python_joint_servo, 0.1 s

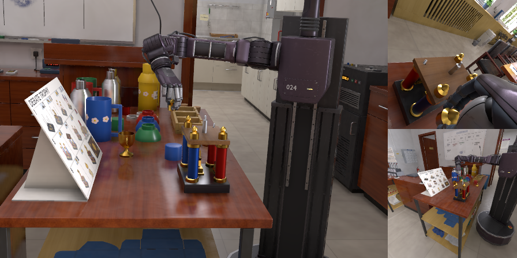R joints 105 82 -101 97 118 -66 -47, 443 -342 970, 0 -1 -100, 55 84 -1, 18, tips 14 23 105, 20 54 106, 5 55 105, -8 36 47, -18 35 43. Torso joints 611. Base. Camera 1763 229 1245, -91 -34 -23, -36 93 5
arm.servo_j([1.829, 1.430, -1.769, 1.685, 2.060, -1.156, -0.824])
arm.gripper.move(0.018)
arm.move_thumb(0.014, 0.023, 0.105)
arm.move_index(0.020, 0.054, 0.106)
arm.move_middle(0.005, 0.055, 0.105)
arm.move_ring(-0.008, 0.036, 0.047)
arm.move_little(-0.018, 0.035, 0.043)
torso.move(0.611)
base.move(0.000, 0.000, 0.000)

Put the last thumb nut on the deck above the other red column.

arm.servo_j([1.901, 1.336, -1.821, 1.747, 2.143, -1.199, -0.885])
arm.gripper.move(0.003)
arm.move_thumb(0.015, 0.036, 0.102)
arm.move_index(0.019, 0.047, 0.104)
arm.move_middle(0.005, 0.049, 0.103)
arm.move_ring(-0.009, 0.035, 0.048)
